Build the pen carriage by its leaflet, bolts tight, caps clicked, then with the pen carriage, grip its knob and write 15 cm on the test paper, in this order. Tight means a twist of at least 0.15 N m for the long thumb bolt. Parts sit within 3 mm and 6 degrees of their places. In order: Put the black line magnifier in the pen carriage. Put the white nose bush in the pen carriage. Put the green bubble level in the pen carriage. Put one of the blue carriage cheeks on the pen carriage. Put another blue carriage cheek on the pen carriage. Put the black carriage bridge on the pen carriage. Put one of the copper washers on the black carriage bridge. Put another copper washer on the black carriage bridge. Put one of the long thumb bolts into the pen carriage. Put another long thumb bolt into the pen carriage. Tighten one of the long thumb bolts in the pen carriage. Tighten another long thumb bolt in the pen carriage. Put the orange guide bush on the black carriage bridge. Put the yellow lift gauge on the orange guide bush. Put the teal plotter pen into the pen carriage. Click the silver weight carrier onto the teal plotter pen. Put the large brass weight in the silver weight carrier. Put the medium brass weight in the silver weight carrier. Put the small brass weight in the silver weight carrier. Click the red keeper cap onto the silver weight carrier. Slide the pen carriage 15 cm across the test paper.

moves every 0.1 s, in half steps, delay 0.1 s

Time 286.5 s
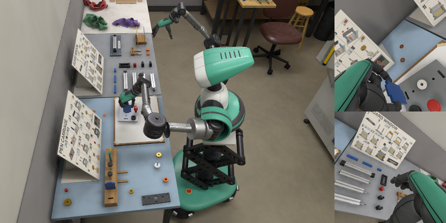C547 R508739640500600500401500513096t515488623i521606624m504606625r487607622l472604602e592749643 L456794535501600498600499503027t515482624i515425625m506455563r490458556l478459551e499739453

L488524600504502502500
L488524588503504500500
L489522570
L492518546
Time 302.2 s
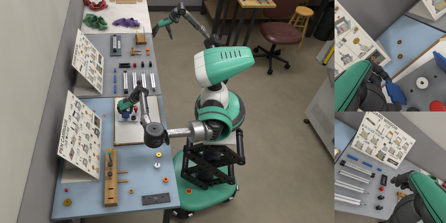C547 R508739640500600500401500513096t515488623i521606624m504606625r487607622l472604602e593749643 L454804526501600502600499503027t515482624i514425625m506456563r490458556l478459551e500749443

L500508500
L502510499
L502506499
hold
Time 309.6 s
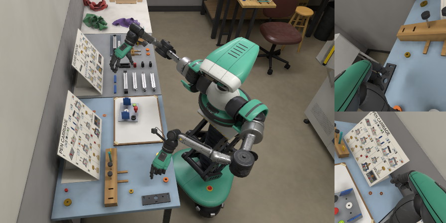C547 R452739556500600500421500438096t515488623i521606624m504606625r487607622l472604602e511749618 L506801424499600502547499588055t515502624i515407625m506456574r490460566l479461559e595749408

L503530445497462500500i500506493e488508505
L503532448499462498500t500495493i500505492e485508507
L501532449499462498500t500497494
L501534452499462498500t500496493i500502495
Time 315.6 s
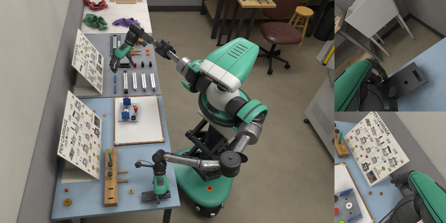C547 R452739555500600500421500438096t515488623i521606624m504606625r487607622l472604602e510749618 L506817403500600500484500599027t516482607i516424607m506455562r490458556l478458551e586757412

L492412562
L493428556e482460516
L494450542e483462514
L496470529e491470511
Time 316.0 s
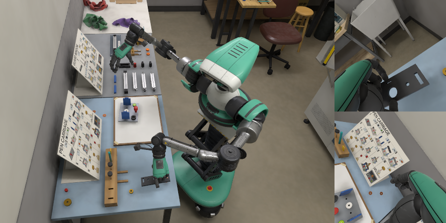C547 R452739556500600500421500438096t515488623i521606624m504606625r487607622l472604602e511749618 L505800415499600500484500599027t516482607i516425608m506455562r490457556l478458550e582749415

hold
hold
hold
L500498500
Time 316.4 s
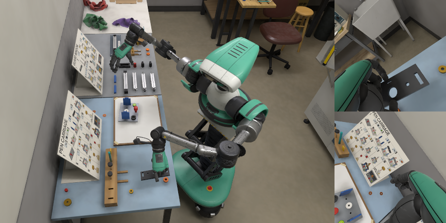C547 R452739556500600500421500438096t515488623i521606624m504606625r487607622l472604602e511749618 L504796419500600500484500599027t516482608i516425608m506455562r490457556l478458550e581745416

hold
B500500498
B501500492
B502500483
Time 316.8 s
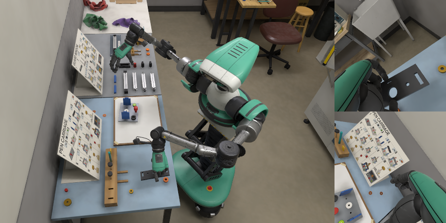C547 R452739556500600500421500439096t515488623i521606624m504606625r487607622l472604602e511749618 L504796419500600500485500599027t516482608i516425608m506455562r490457556l478458550e581745416

B503500472
B503500462
B504499453
B505499445
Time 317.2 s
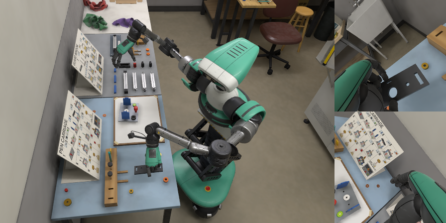C547 R455739571500600500415500447096t515488623i521606624m504606625r487607622l472604602e520749627 L492796429500600500495500600027t516482608i516425608m506455562r490457556l478458550e568745419

B506499437
B506500430
B506499425
B507499420
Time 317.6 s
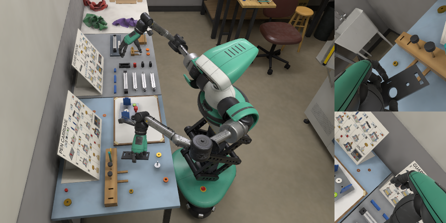C547 R464739596500600500407500464096t515488623i521606624m504606625r487607622l472604602e538749639 L473796450500600500514500599027t516482608i516425608m506455562r490457556l478458550e546745426

B508499416
B508500413
B507499412
B508499411
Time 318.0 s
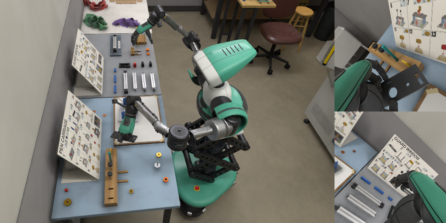C547 R479739623500600500401500484096t515488623i521606624m504606625r487607622l472604602e556749648 L458796478500600500534500594027t516482608i516425608m506455562r490457556l478458550e527745437

B508499412
L501498502 B508499414
B507499418
B507499423
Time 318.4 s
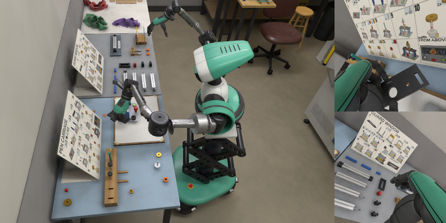C547 R506739651500600500401500511096t515488623i521606624m504606625r487607622l472604602e591749655 L447796517500600500558500582027t516482608i516425608m506455562r490457556l478458550e500745462

B506499428
B506499435
B505500442
B504500450
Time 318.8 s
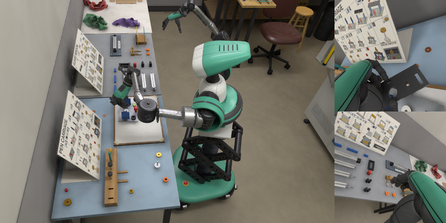C547 R529739666500600500404500529096t515488623i521606624m504606625r487607622l472604602e613749654 L446796545500600500572500569027t516482608i516425608m506455562r490457556l478458550e488745481

B503500459
B503500469
B502500478
Lt501493497 B501500488
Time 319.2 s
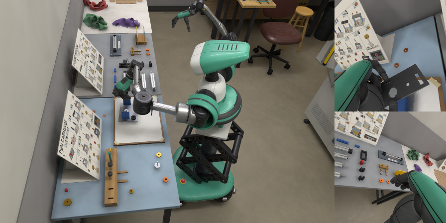C547 R541739672500600500408500538096t515488623i521606624m504606625r487607622l472604602e624749651 L447796559500600500578500562027t516482608i516425608m506455562r490457556l478458550e483745491

hold
hold
hold
hold
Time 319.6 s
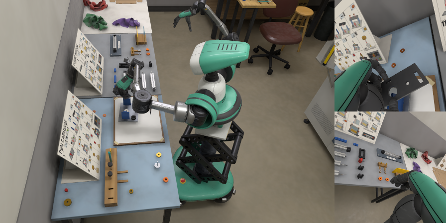C547 R542739672500600500408500539096t515488623i521606624m504606625r487607622l472604602e625749651 L447796560500600500579500562027t517481607i516424608m506455562r490457556l478458550e482745492

L502498499
L502494493500504500500
L502490487500510500500e499484480
L504490483500518500500e500472469
L506492479500524500500e499476459
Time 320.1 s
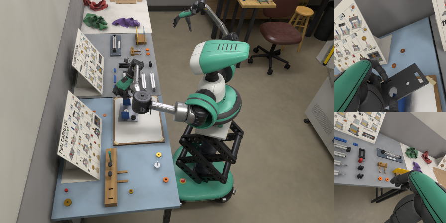C547 R542739672500600500408500539096t515488623i521606624m504606625r487607622l472604602e625749651 L448796559500600500581500559027t517481607i516424608m506455562r490457556l478458550e482744490

L508496469500530500500e499486443
L510500460500534500500
L511502454500536500500
L514506454502536499500
